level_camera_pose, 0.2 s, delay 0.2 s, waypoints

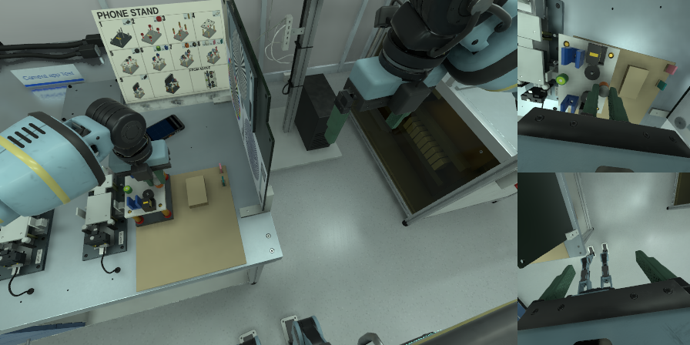R 188 307 267, 0 100 0, 95 0 30, 110. L -235 540 282, 0 100 0, 97 0 25, 18. Base. Camera 655, 3 87 50, 100 -4 0
R547577317500600500595500530110 L441635320500600500597500525018 B500500500

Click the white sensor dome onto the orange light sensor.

L441636320500600500597500525012
